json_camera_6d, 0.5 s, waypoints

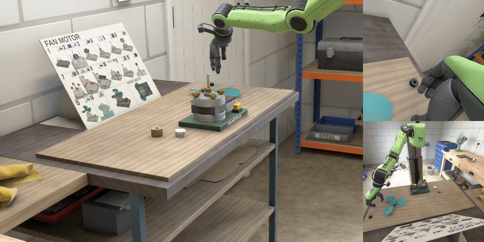R 126 -188 1981, 4 96 29, -8 -29 95, 38, tips 15 20 124, 23 73 125, 7 73 125, -10 40 66. Base. Camera 491, -4 -96 -29
{"arm": {"position": [0.126, -0.188, 1.981], "rotation": [-0.996, 0.060, -0.069, -0.083, -0.287, 0.954], "gripper": 0.038, "thumb": [0.015, 0.020, 0.124], "index": [0.023, 0.073, 0.125], "middle": [0.007, 0.073, 0.125], "ring": [-0.010, 0.040, 0.066]}, "base": [0.000, 0.000, 0.000]}

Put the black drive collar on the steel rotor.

{"arm": {"position": [0.127, -0.188, 1.982], "rotation": [-0.996, 0.060, -0.069, -0.083, -0.288, 0.954], "gripper": 0.038, "thumb": [0.015, 0.020, 0.124], "index": [0.023, 0.073, 0.125], "middle": [0.007, 0.073, 0.125], "ring": [-0.010, 0.040, 0.066]}, "base": [0.069, -0.002, -0.078]}
